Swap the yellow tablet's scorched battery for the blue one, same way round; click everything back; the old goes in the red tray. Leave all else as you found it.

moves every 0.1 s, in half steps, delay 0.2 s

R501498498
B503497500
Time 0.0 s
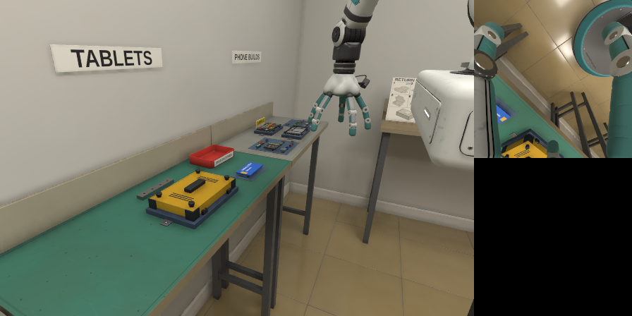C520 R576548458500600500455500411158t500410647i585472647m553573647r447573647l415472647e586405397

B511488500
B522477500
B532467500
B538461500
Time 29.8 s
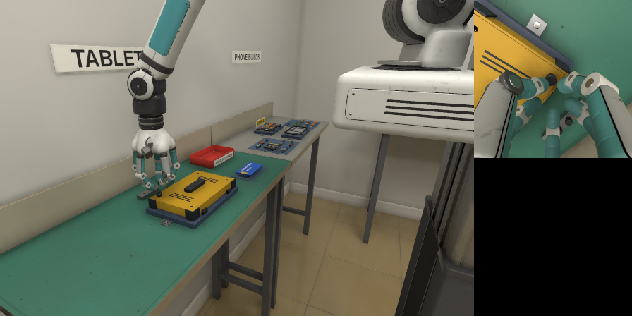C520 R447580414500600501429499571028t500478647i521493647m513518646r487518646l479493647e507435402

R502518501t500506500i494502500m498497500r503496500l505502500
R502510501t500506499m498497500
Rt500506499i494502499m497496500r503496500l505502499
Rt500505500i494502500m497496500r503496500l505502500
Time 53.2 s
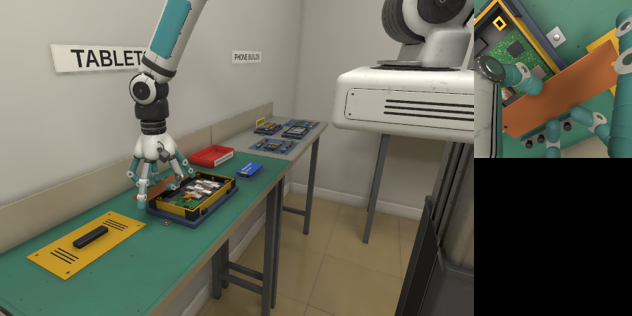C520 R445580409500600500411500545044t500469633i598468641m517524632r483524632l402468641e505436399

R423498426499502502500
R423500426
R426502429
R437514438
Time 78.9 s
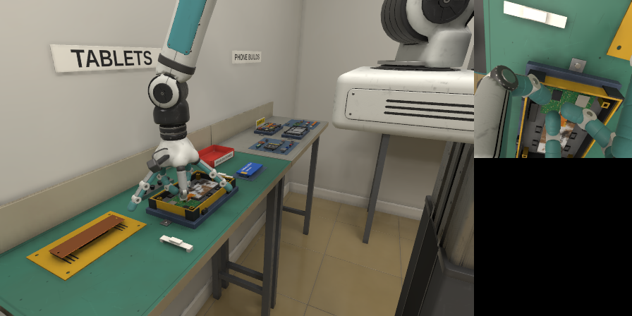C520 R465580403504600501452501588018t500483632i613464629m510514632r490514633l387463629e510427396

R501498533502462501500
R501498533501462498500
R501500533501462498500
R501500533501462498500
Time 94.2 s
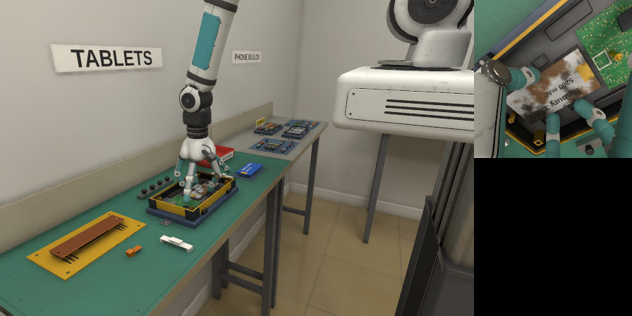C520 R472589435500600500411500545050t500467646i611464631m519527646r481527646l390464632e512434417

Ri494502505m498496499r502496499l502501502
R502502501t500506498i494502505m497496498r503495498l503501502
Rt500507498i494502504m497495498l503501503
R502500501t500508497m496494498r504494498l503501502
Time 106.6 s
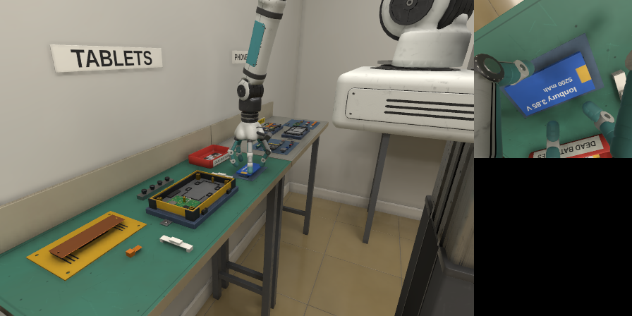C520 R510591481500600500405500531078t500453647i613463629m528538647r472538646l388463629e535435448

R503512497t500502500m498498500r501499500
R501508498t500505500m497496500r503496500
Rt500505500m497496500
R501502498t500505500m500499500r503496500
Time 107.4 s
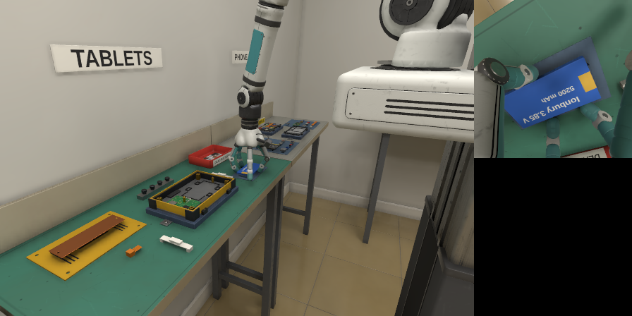C520 R510595481500600501405500531066t500461647i613463629m526536647r477532646l388463629e534438449

Rr503496500
Rt500504499i499500501m498497499r501499499
Rt500509498i496501504m496495499r502497499l504501504
Rt500510497i494502505m496494498r502496498l506502505
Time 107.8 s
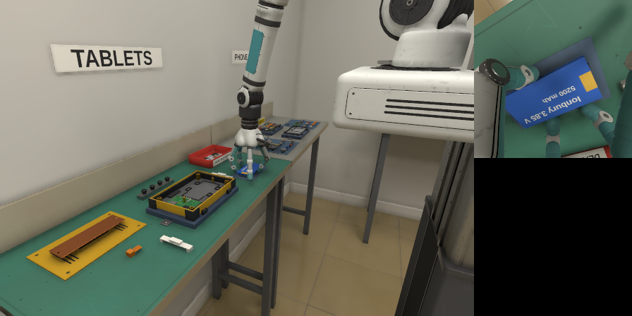C520 R510595481500600501405500531064t500461647i613463629m526536647r479529647l388463629e534438449

Ri494502506r503494498l506502505
Rt500507498i494502505m497495499l506502505
Ri494502505l506502505
Ri494502505l506502505
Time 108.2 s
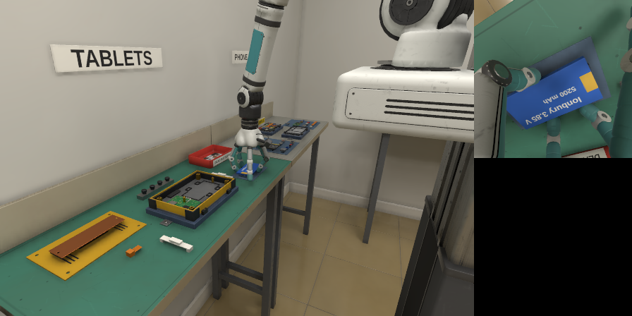C520 R510595481500600501405500531061t500464647i605466636m524535646r480530646l395466636e534438449

Ri494502504l506502504
R501496498
R501484498
R501470498i496501502r502494498l504501502
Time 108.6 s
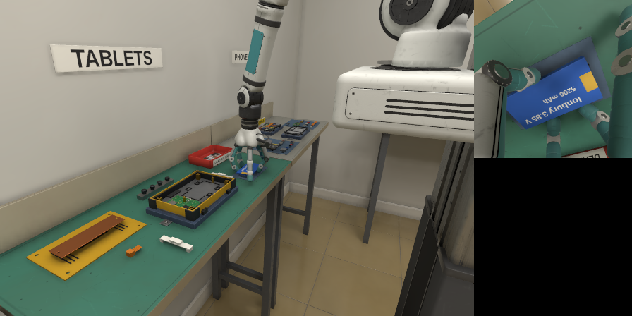C520 R510595481500600501405500531060t500463647i599468640m524534646r480530646l401468640e534438449

R498450496i495502503l505502503
R493436489
R478442471i496502502l504502502
R463460448
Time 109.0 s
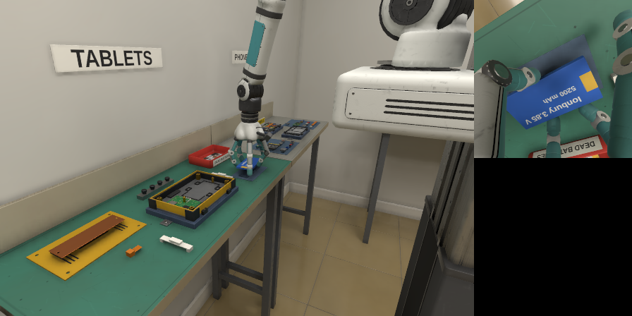C520 R509585480500600501405500531060t500463647i594469643m524534646r480529646l406469643e536430445

R449480430
R442492424i497501501l503501501
R440500420
R440498420
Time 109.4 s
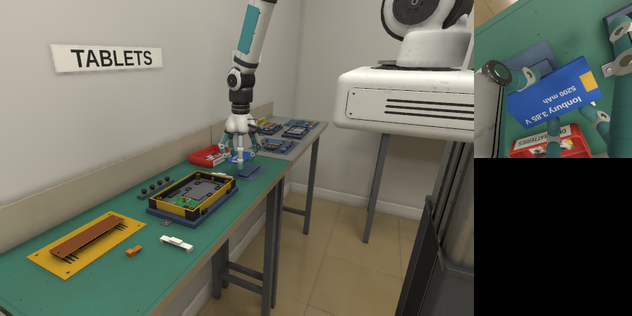C520 R498580467500600501405500531060t500463647i591471644m524534646r480529646l409471644e531426436

R441498421
R441498421
R440498422
R442500424
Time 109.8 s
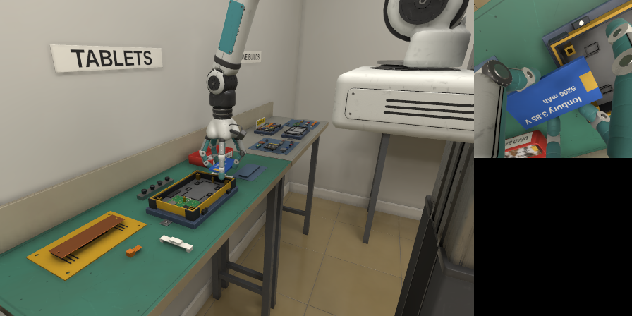C520 R483580448501600501405500531060t500463647i589471645m524534646r480529646l411471645e522426425

R449506430
R457512442
R475518465
R490522487
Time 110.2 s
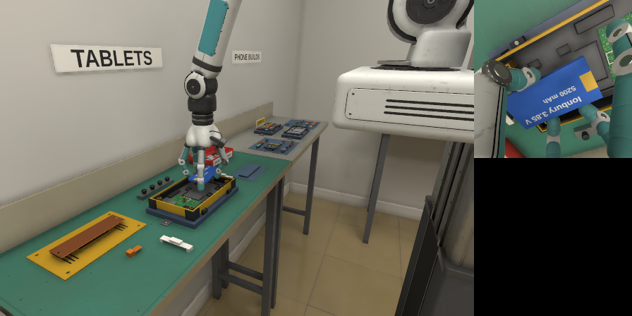C520 R473582435501600501405500531060t500463647i589471645m524534646r480529646l411471645e515428416

R501514498
hold
hold
Rt500508497m499497499r501493498
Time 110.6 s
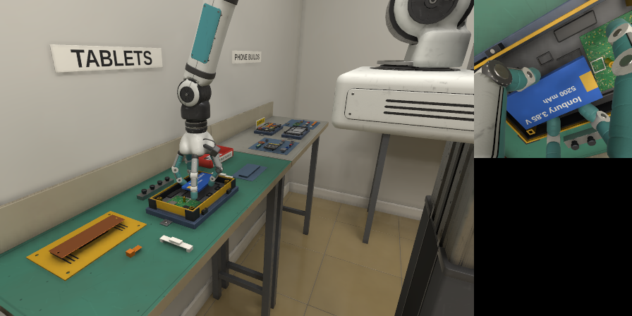C520 R472585433500600501405500531060t500463647i589471645m524534646r480529646l411471645e513431416

hold
hold
R503498503
hold
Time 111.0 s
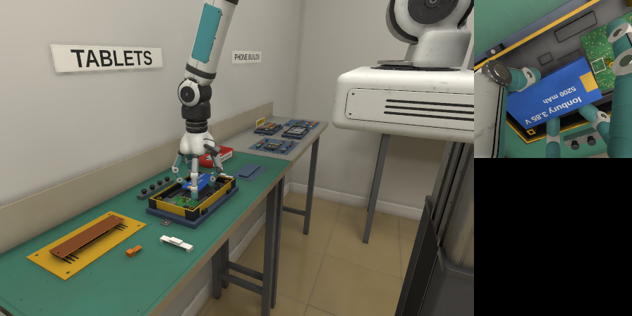C520 R472585433500600501405500531060t500464646i589471645m524535646r479529646l411471645e513431416

hold
hold
R502502501496502505500
R503508503494506510500
R506512502492506512500
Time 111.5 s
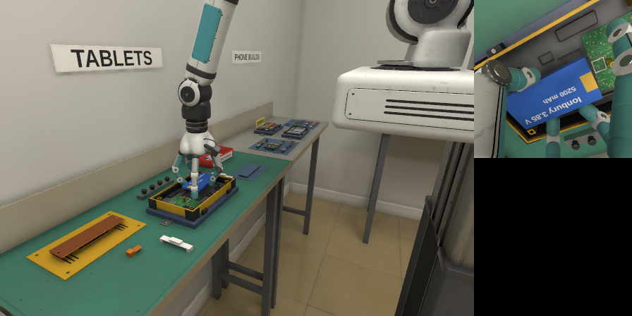C520 R472585434499600500405499531060t500464646i589471645m524535646r479529646l411471645e514431416

R503512503494504510500
R503510503
R502508501
R502506501
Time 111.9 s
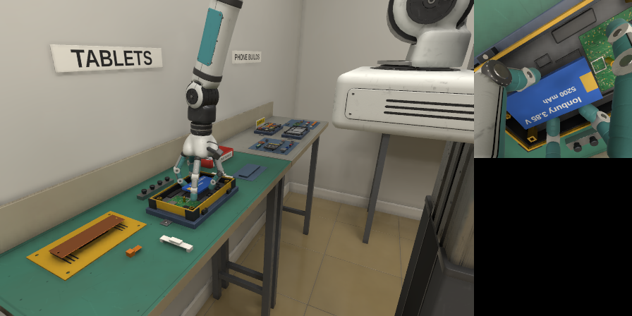C520 R472588434492600496406494535060t500464646i589471645m524535646r479529646l411471645e514432419

R503506500
R504504501
R506500502
R509500502
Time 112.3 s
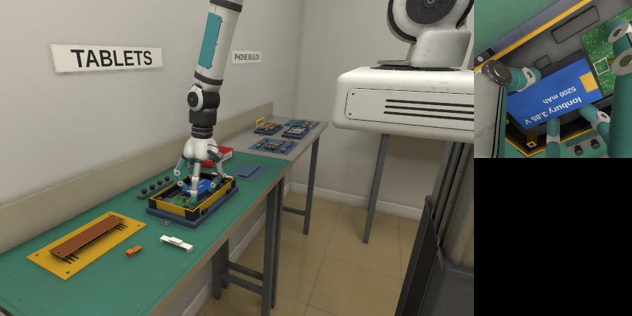C520 R472590434492600496406494535060t500464646i589471645m524535646r479529646l411471645e513433419

hold
R504502501498502496500
R503504503495502490500
R500502503
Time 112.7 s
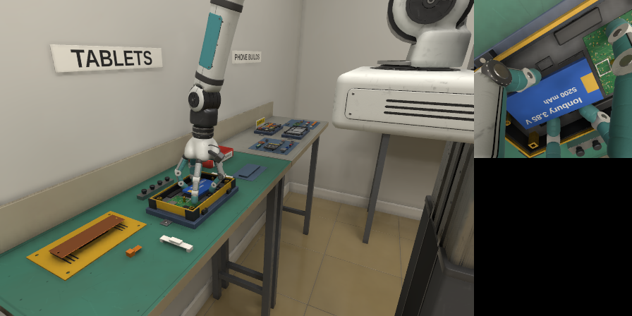C520 R472590434493600496406495535060t500464646i589471645m524536646r479530646l411471645e513434420

Rr501495499
hold
hold
R502498501
hold
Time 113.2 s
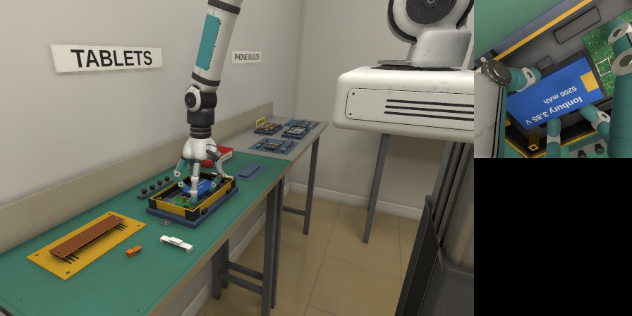C520 R472590434497600494407499536060t500464646i589471645m524535646r480530646l411471645e513435420

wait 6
Rt500505499m499498500r500496500
Rt500502500m500499500r500499500
Rt500499500m500501500r500501500
Rm501501500r499501500
Rr499501500
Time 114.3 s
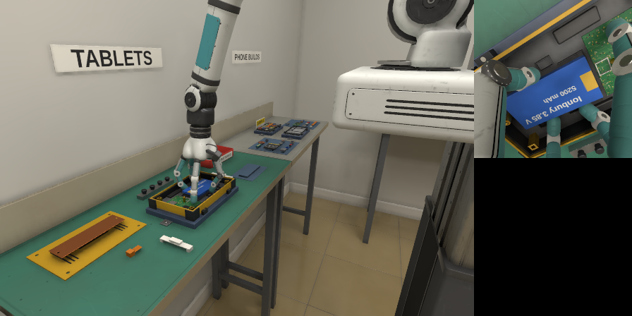C520 R472590434497600494407499536062t500462647i589471645m524535646r480530646l411471645e513435420

Rt500499500m501501500r498501500
Rr498502500
R503498500t500499499m500499500
R503496500m499499499
R503490500m498498500
R503484500501502498500t500501501i524492484m500498501r499499501l476492484
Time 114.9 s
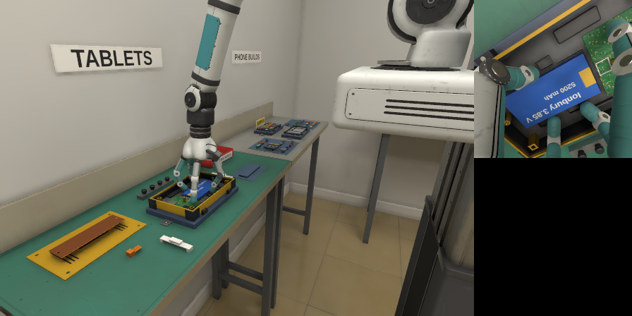C520 R472590434497600494407499536065t500461646i589471645m525536646r479531646l411471645e513434420

R503484500507512495500t500505501m499496501r501496501
R503488500512520492500t500508501m497494501r504493501
R503494500510516495500t500510500m494492500r506491500
Rt500506500m493491500r503496500
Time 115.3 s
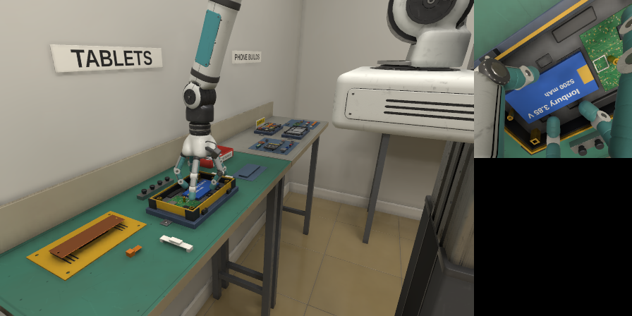C520 R472587434499600497409500541060t500464647i609465632m524533647r478530647l391465632e513432417

Rt500505500m496495500r503496500
R503500503t500503500m496495500r502497500
R502502501t500503499m498498499r502498499
R503504500t500507497i498500502m496495497r504495497l503501503
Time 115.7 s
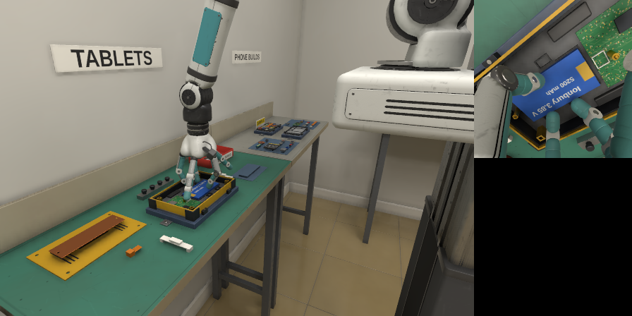C520 R472587434500600500411500545042t500472647i613464629m518525647r483523647l387464629e513432417

R503506500t500501499i500500499m499498499r501499499l500499500
R503508500t500498501r500500501l500500499
R502508501
R503508500i502499498m500500501l499500499
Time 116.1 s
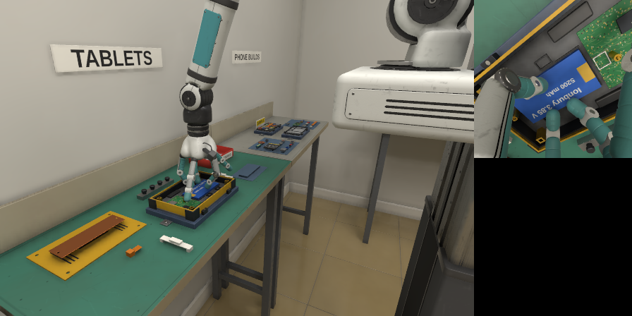C520 R472588434500600500411500545033t500476645i611464631m515521646r486520645l388463630e512433417

Rt500502500m499499500r501499500l498499498
Rt500506498i500500499m497496499r503497499l500500499
Rt500509496i496501503m496494497r504494497l504501503
R504508501t500506498i494502505m497496498r503496498l506502505
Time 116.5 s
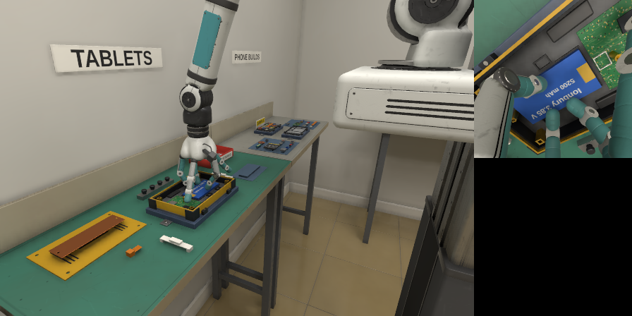C520 R472589434500600500411500545033t500476646i610464632m515520646r486520646l390464632e512434417

R507504501t500501500m499499500r501499500l504501503
R507494498t500495502i502499498m501503502r498503502l498499498
R507486498t500490503i507498494m504506503r495506503l492498494
R503480500t500489503i507498494m506508503r494508503l492498494
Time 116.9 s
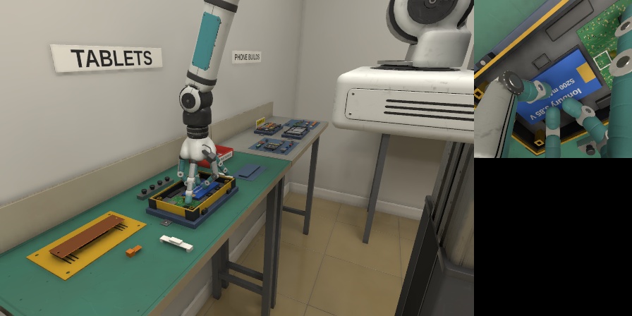C520 R472589435500600500411500545021t500483643i602467639m512516644r489516644l399467639e512434417

R500474497t500492502
R496460486i505499496l496499497
R491452474i505498496r499502500l496498496
R484460460
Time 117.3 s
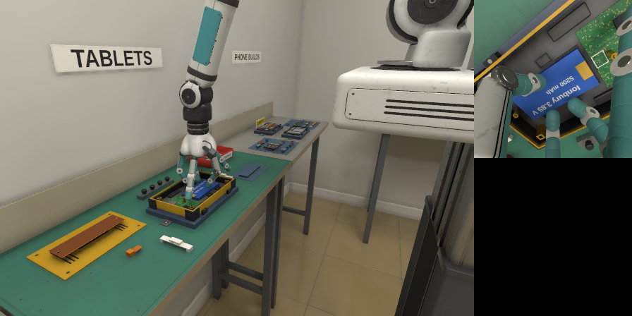C520 R472585434500600500411500545041t500471646i604466637m517523647r483523647l392465634e514429415

R482474453i504499497l496499496
R486488461i504499496
R491496477i504499496l496499496
R498498490
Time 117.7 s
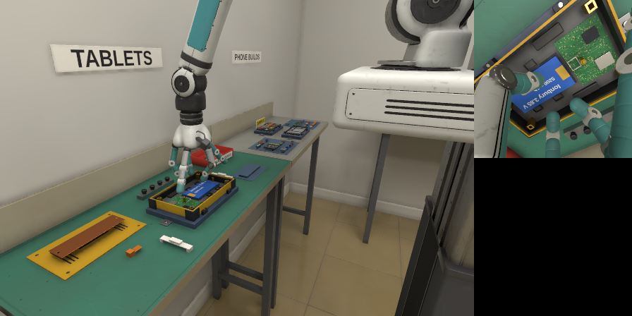C520 R468578425500600500411500545044t500470647i609465633m518524647r483524647l391465633e515425409

Ri502499498
hold
hold
Rt500499500i504499496
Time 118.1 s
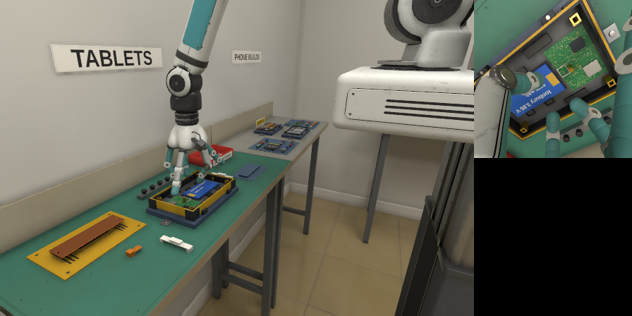C520 R467577423500600500411500545044t500470647i608465633m518524647r483524647l391465633e514425408

Rt500490503m506508503r494508503
Rt500470506m518525505r482524505
Rt500456503m528539502r472539502
Rt500453497m528539497r471539497
Rt500468494m519527494r480527494
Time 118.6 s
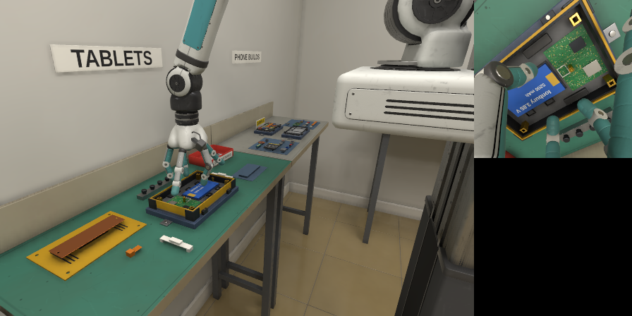C520 R467577423500600500411500545099t500442652i608465633m534546652r467546652l391465633e514425408

hold
Rr497505498
hold
hold
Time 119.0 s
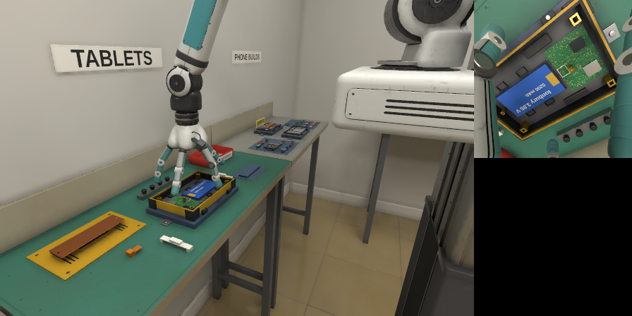C520 R467577423500600500411500545158t500410647i608465633m552572647r447572647l391465633e514425408

R498498490t500507500m499498500r502498500
R493498481t500511500m497495500r504495500
R488498474t500512500m495493500r505493500
R487500473t500509500m494492500r505492500
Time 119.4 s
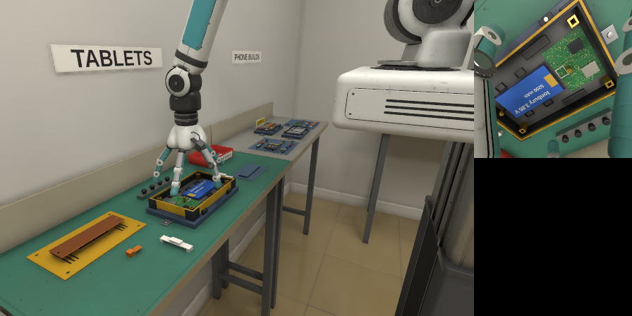C520 R466577421500600500411500545155t500416647i608465633m551570647r449570647l391465633e514426407

R486500470t500507500m494492500r506492500
R486500470t500505500m494491500r506491500
R486498470t500504500m494491500r506491500
R488498471t500505500m494491500r507491500
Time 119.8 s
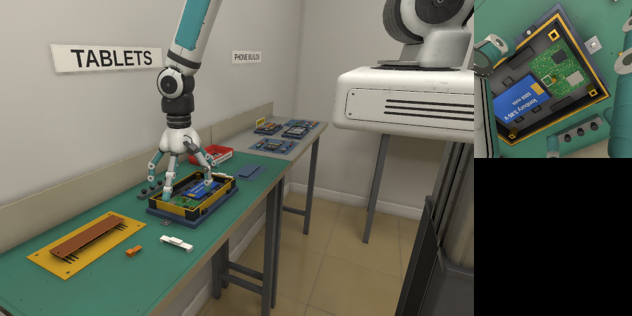C520 R462578414500600500411500545128t500428647i608465633m542558647r458558647l391465633e512426403

R486498470t500506500m493491500r507491500
R486500470t500507500m493491500r507491500
R488500468t500507500m493491500r507491500
R489498470t500508500m493491500r507491500
